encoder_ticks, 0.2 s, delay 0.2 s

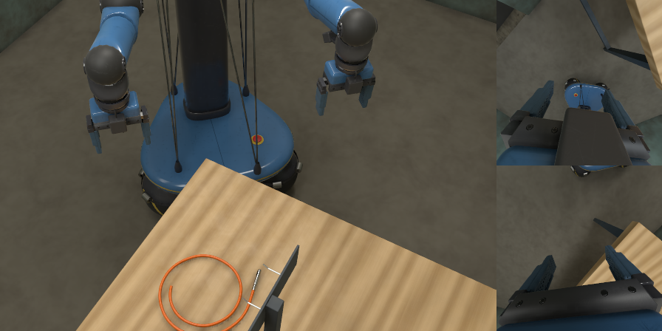R joints 10 29 86 0 -115 -10, 581 -306 133, 0 0 -100, 0 100 0, 94. L joints -3 29 86 0 -115 3, 589 193 132, 0 0 -100, 0 -100 0, 94. Torso joints 743. Base. Camera 1457 -264 1157, -58 16 -80, 25 97 1
2166,2374,3027,2048,744,1930,94,2017,2374,3026,2048,744,2079,94,743,0,0,2048

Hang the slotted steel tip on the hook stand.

2166,2375,3023,2048,745,1930,94,2017,2376,3022,2048,745,2079,94,743,55,-102,2138
